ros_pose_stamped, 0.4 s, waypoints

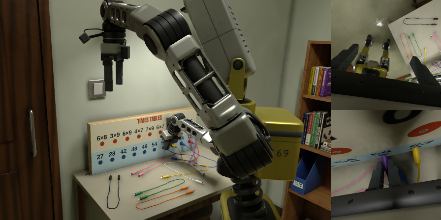R 282 -686 70, 29 -35 -89, -76 -65 0, 10. L 400 -41 523, 0 0 -100, 0 -100 0, 110. Base. Camera 176 805 668, 8 -97 -25, -100 -9 3
right_pose: {position: {x: 0.2818, y: -0.6857, z: 0.0697}, orientation: {x: 0.883, y: -0.408, z: 0.213, w: 0.099}}
right_gripper: {position: 0.0105}
left_pose: {position: {x: 0.4004, y: -0.0412, z: 0.5233}, orientation: {x: 1.000, y: 0.000, z: 0.001, w: 0.001}}
left_gripper: {position: 0.1100}
base: {forward: 0.0000, left: 0.0000, turn_left: 0.000}

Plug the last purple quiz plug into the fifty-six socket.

right_pose: {position: {x: 0.2933, y: -0.7000, z: 0.0691}, orientation: {x: 0.881, y: -0.407, z: 0.218, w: 0.102}}
right_gripper: {position: 0.0000}
left_pose: {position: {x: 0.4011, y: -0.0423, z: 0.5230}, orientation: {x: 1.000, y: 0.000, z: 0.000, w: 0.000}}
base: {forward: -0.0002, left: 0.0003, turn_left: 0.000}
